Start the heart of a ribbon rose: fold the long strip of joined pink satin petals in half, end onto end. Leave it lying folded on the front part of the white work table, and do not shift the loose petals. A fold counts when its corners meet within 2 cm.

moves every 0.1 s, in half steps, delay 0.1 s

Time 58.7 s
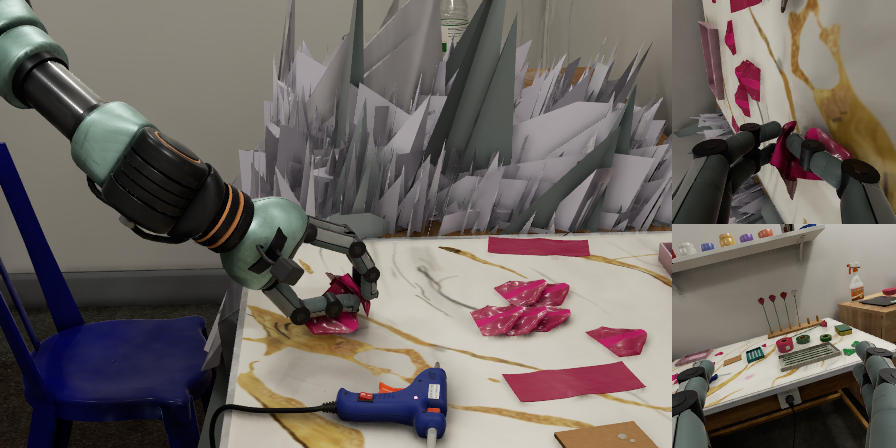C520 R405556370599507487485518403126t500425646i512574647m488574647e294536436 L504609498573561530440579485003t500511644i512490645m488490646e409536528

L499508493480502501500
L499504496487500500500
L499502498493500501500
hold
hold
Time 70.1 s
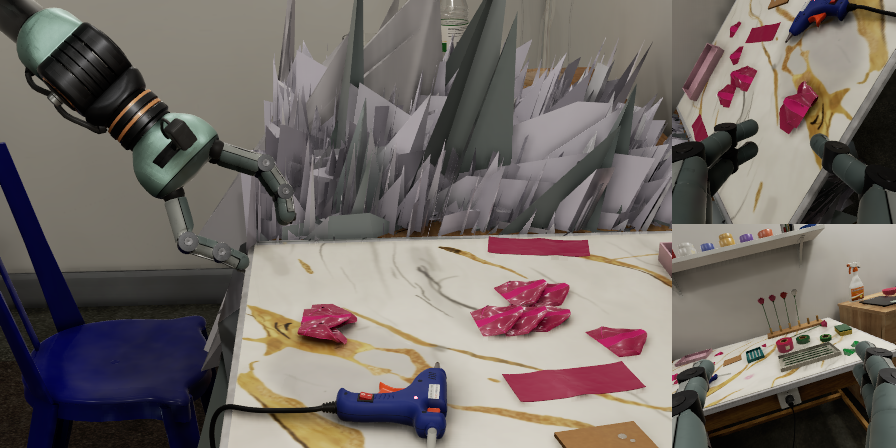C520 R405556370599507487486518403126t500425646i512574647m488574647e295536436 L481598513571567479432556453048t500533645i512468647m488468647e388530578

L513502557
L509502539
L504500520
hold
hold
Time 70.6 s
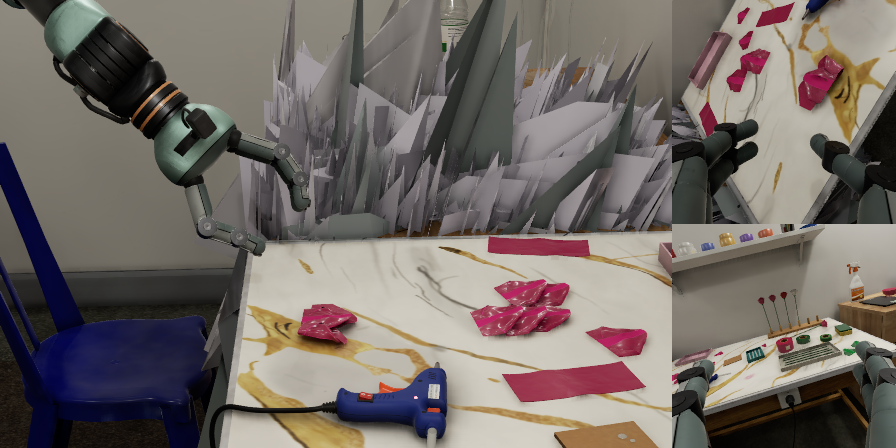C520 R405556371599507487485518403126t500425646i512574647m488574647e295536436 L484599523571567479432556453048t500533645i512468647m488468647e394523588

hold
hold
hold
hold
hold
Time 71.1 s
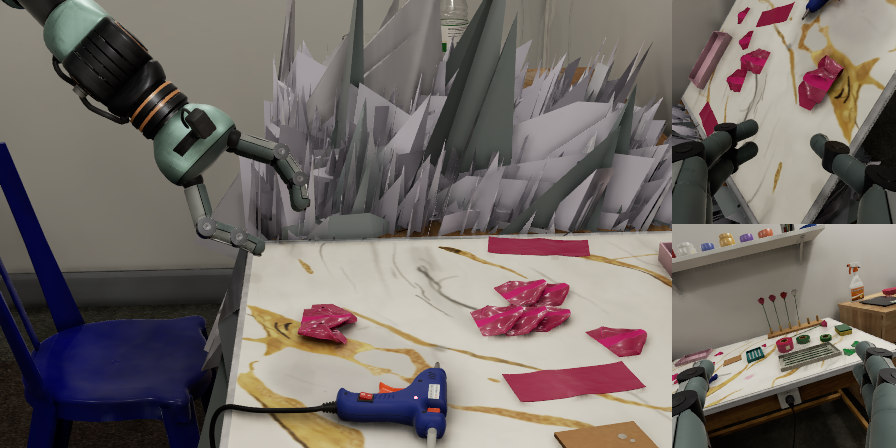C520 R405556370599507487485518403126t500425646i512574647m488574647e295536436 L484599523571567479432556453048t500533645i512468647m488468647e394523588

hold
hold
hold
hold
hold
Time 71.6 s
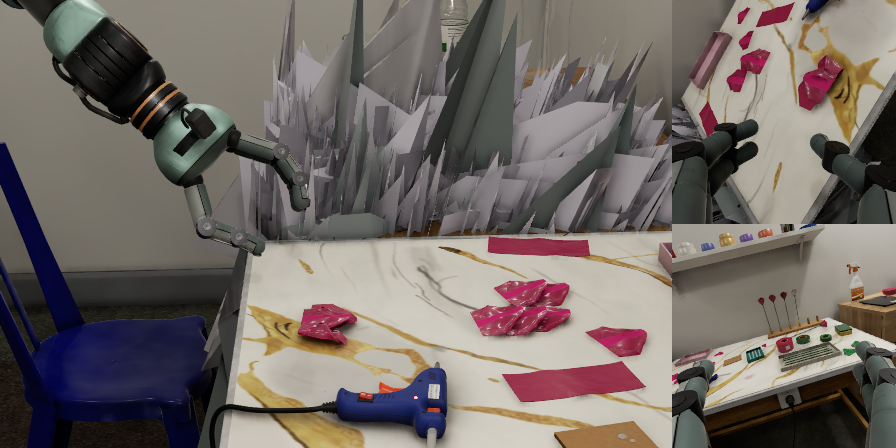C520 R405556370599507487485518403126t500425646i512574647m488574647e295536436 L484599523571567479432556453048t500533645i512468647m488468647e394523588

done
